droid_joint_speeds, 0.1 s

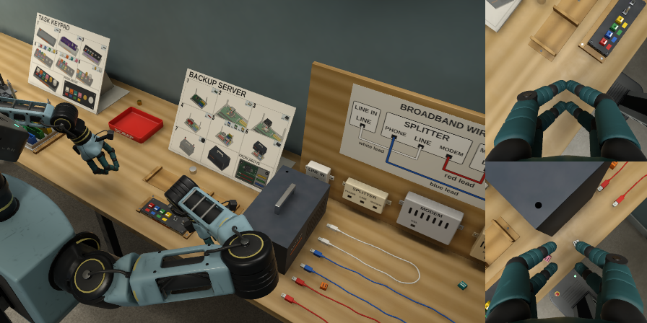R joints 116 61 -125 134 -110 83 28, 408 -262 911, 28 -27 -92, -69 -72 0, 26, tips 19 -21 131, 19 21 131, -19 21 131, -19 -21 131. L joints 111 68 -122 121 -88 52 -94, 453 201 901, 23 -32 -92, -81 -58 0, 0, tips 19 7 130, 19 -7 130, -19 -7 131, -19 6 130. Torso joints 662. Base. Camera -162 -695 1872, 61 40 -69, 54 -84 0

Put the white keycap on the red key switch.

[-0.52, 0.65, 0.13, -0.05, -0.54, -0.47, -1.25, 0.77, 0.000, 0.000, 0.000, 0.000, 0.000, 0.000, 0.000, 0.000, 0.000, 0.000, 0.000, 0.000, 0.00, 0.00, 0.00, 0.00, 0.01, 0.00, -0.01, 1.00, 0.000, 0.000, 0.000, 0.000, 0.000, 0.000, 0.000, 0.000, 0.000, 0.000, 0.000, 0.000, -0.002, 0.000, 0.000, 0.00]
